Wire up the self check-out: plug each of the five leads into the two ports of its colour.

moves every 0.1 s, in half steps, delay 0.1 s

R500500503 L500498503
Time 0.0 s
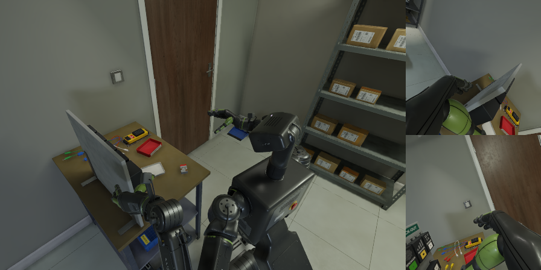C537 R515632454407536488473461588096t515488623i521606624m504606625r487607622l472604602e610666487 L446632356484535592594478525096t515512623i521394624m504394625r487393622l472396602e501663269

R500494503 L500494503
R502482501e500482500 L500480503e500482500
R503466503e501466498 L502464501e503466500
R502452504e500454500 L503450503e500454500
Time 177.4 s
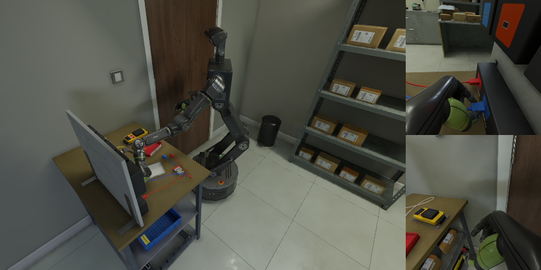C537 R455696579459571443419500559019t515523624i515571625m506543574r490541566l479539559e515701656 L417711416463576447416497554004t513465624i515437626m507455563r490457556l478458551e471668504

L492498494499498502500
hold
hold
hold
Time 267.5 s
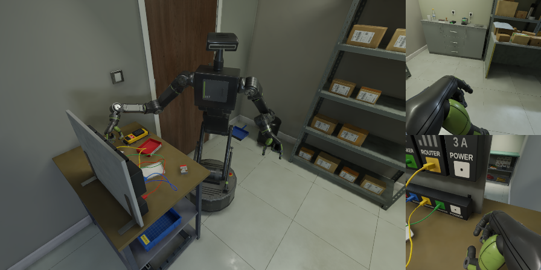C537 R369700493545583467441500419011t517528606i518565607m507544574r490540566l478539560e418680575 L605691460478575437406500533054t515500625i515406626m507456574r490460566l479461559e625685561

R476526527498460496500
R477534525498462496500
R482552522498468499500
R486566517498476499500
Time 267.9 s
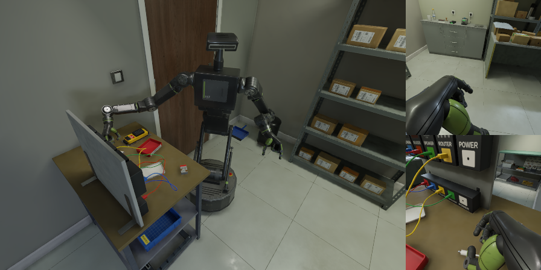C537 R364707499555581480466500406011t517528606i518565607m507544574r490540566l478539560e409671569 L605691460478575437406500533054t515500625i515406626m507456574r490460566l479461559e625685561

R495562509500488500500
R502542504
R503522503
hold
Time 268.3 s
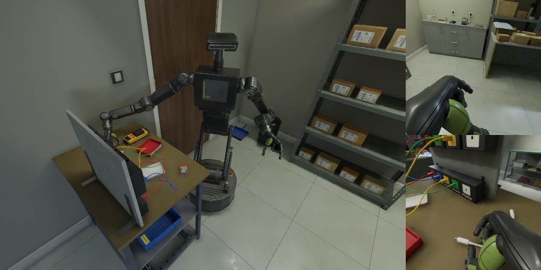C537 R362718501557580484474500403011t517528606i518565607m507544574r490540566l478539560e406665560 L605691460478575437406500533054t515500625i515406626m507456574r490460566l479461559e625685561

hold
hold
R509506492
R519514487502500501500
R526528480
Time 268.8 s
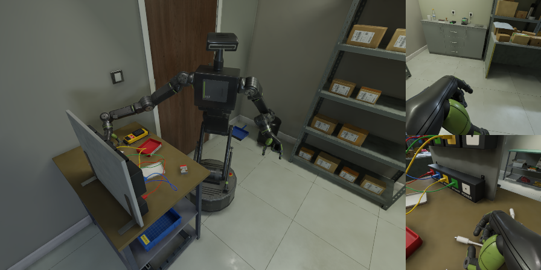C537 R363719500557581484474500404011t517528606i518565607m507544574r490540566l478539560e406666560 L605691460478575437406500533054t515500625i515406626m507456574r490460566l479461559e625685561

R526534480
R520532488
R511524496
R504512498
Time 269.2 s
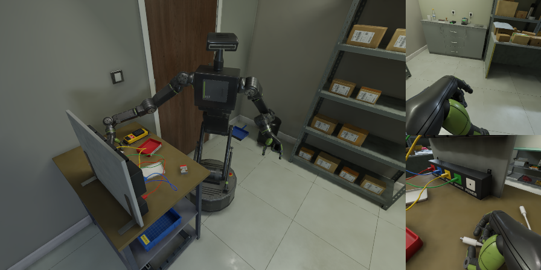C537 R368726497557581485474500403011t517528606i518565607m507544574r490540566l478539560e409670559 L605691460478575437406500533054t515500625i515406626m507456574r490460566l479461559e625685561

R503504500502500501500
hold
Rt500505500i500495500
hold
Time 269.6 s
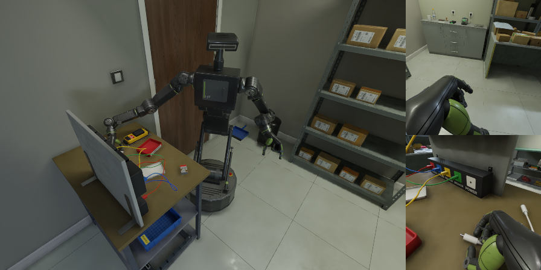C537 R368727497555582485474500404011t517528606i518565607m507544574r490540566l479539559e410670558 L605691460478575437406500533054t515500625i515406626m507456574r490460566l479461559e625685561

hold
Ri500495500
Rt500501500i501495500
Rt500502500
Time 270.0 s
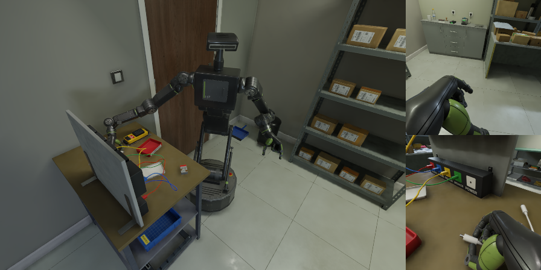C537 R368727497555582485474500404004t517533606i518560608m507544574r490540566l479539559e410670559 L605691460478575437406500533054t515500625i515406626m507456574r490460566l479461559e625685561

Rt500499500i500499500
Rt500503498i500496498m500500498r500501499l500500499
Rt501505497i501494497m500500497r500500497l501500497
Rt501506497i501494497m500500497
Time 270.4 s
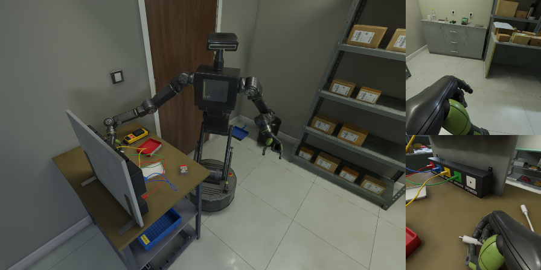C537 R368727497555582485474500404003t517533606i518558608m507544574r490540565l479539559e410670559 L605691460478575437406500533054t515500625i515406626m507456574r490460566l479461559e625685561

Rt501506497i501494497m500500497r500500497l501501497
Rm500500497r500500497
Rm500500497l500500498
R502502504m500500497r500500497l500500498
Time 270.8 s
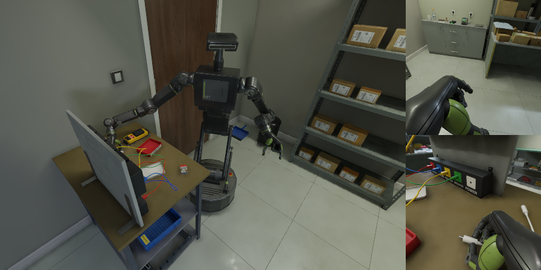C537 R368727496555582485474500403001t518534606i519557607m507544570r490540562l479540556e409670558 L605691460478575437406500533054t515500625i515406626m507456574r490460566l479461559e625685561

hold
Rt500506498m500500497r500501497l500501498
R503502503
Rm500500497r500501498l500501498
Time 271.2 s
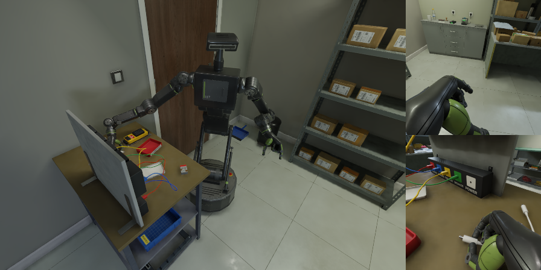C537 R368727496556582485474500403001t518535606i519557607m507544567r490540559l479540554e409670558 L605691460478575437406500533054t515500625i515406626m507456574r490460566l479461559e625685561

hold
hold
R500492503m500501499r500501499l500501499
R499480502500502500500
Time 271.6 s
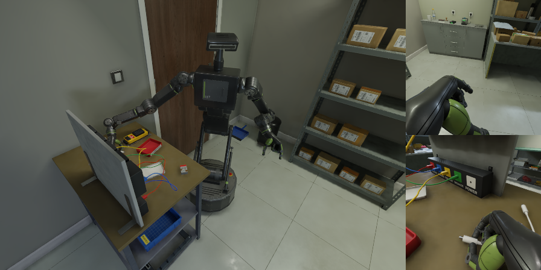C537 R368727496556582485474500403001t518535606i519557607m507544564r490541557l479541552e409670558 L605691460478575437406500533054t515500625i515406626m507456574r490460566l479461559e625685561

R496470505500508500500t501505498i501494498
R498464512500514500500t501503499i501496499r499501499
R498458519500524500500i501497499m500500501r499501501l500499501
R497452526498532499500t500503499m500499502r500500502l501499502
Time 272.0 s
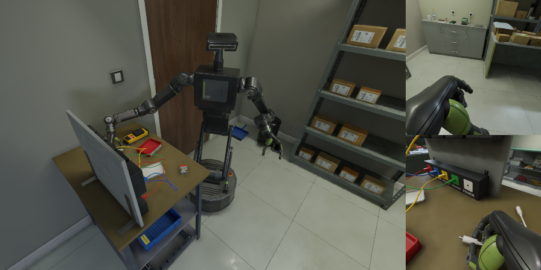C537 R367722497555582482469500405002t517534606i519557608m507545563r490542556l478542551e411673564 L605691460478575437406500533054t515500625i515406626m507456574r490460566l479461559e625685561

R498450532498536499500m500499503
R498450532500538500500i500496498
R496450530500538500500
R497450529498538499500t501505498i501495497m500500499r500500499
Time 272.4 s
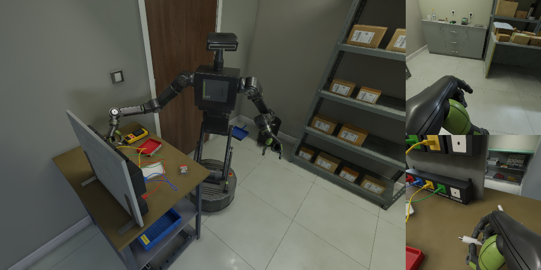C537 R366714502550582471449500414001t517534606i519557608m507544566r490542558l479541553e417679578 L605691460478575437406500533054t515500625i515406626m507456574r490460566l479461559e625685561

R499452527498536499500m500501498r500501498l500500499
R499452527500538500500
R499452527500538500500m500501498l500501499
R497450529500538500500
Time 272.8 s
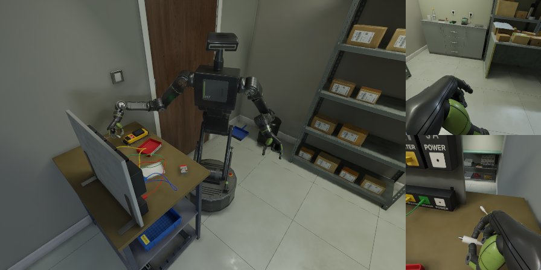C537 R364702509538581456424500435002t517534606i519557608m507545564r490543557l479541552e424682588 L605691460478575437406500533054t515500625i515406626m507456574r490460566l479461559e625685561

R497452529498536499500
R499454527498536499500t501506497i500494497r499500499l500500499
R497452526500538500500t501505497i500495497
R498452524500538500500t501505498i501495498
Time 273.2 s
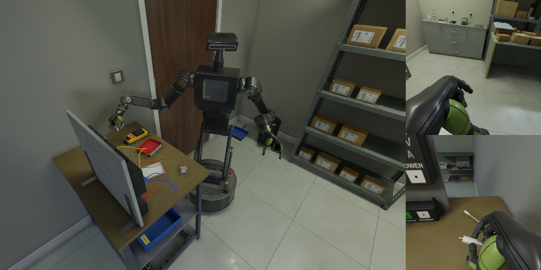C537 R363692515524581447409500458002t517534606i519557608m507545563r490543557l478542551e429685593 L605691460478575437406500533054t515500625i515406626m507456574r490460566l479461559e625685561

R499454523500538500500t501505498
R501458521500536497500t501506497i501494497
R503464513501536496500t501505498i501495497
R506472502502536494500
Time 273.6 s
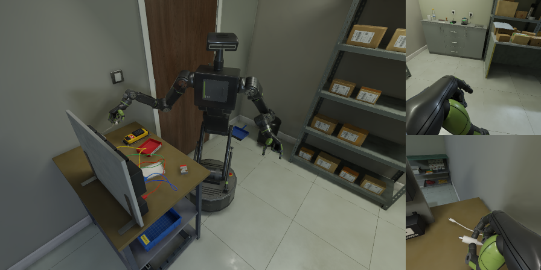C537 R362683520509581442401500485002t518534606i519557608m507545563r490543556l478542551e431686593 L605691460478575437406500533054t515500625i515406626m507456574r490460566l479461559e625685561

R510484490505536491500t501504498i501496498
R515494479504534488500t501503499i500497499m500499501r500500501l501500501
R519508464503532484500m500499502r500500502l501499502
R525524451504530480500t500503499m500499503
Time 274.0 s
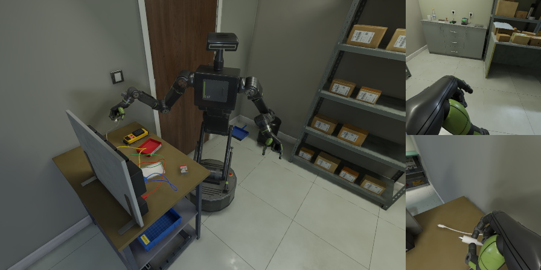C537 R363679519498582443401506512002t518534606i519557608m507545563r490543556l478542551e429687588 L605691460478575437406500533054t515500625i515406626m507456574r490460566l479461559e625685561

R531538437502528476500r500499502l500499502
R533548428501526473500
R533552424500526472500
R533554424499526473500
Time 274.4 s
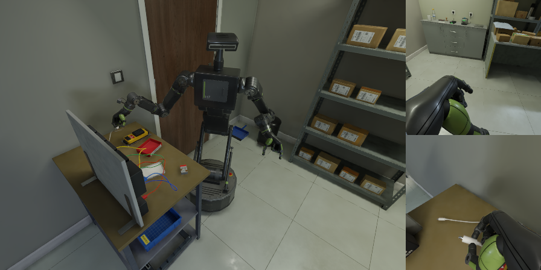C537 R369687507500583444408522533002t518534607i519557609m507544566r490542559l478540553e428688575 L605691460478575437406500533054t515500625i515406626m507456574r490460566l479461559e625685561

R535554425499526473500
R535554425497526472500
R535552425493526474500
R533554424492524475500
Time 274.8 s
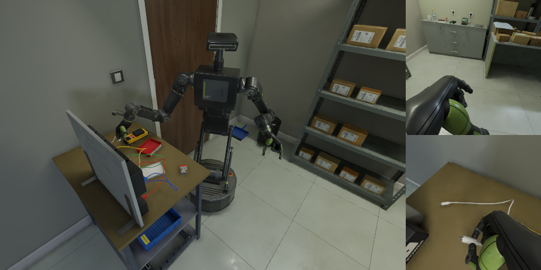C537 R377699491506582443423540549002t517534607i519557609m507544566r490541559l478540554e432690558 L605691460478575437406500533054t515500625i515406626m507456574r490460566l479461559e625685561

R527552419492520478500e523496436
R520550416494518482500
R509544417496512489500t501504498i501496498
R499536425t501505497i501495497m500500499r500501499l501501499
